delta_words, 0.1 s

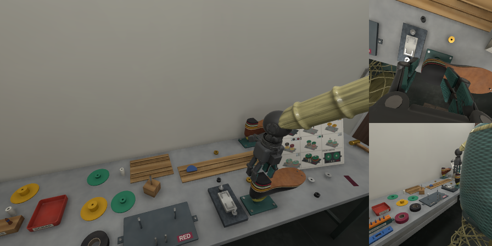R 297 529 454, -1 100 0, 96 1 27, 63. Base. Camera 738, 0 54 84, 100 0 0

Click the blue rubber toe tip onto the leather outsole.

R left 31 up 5 away 24 tipaway 0 open 3 B500500500
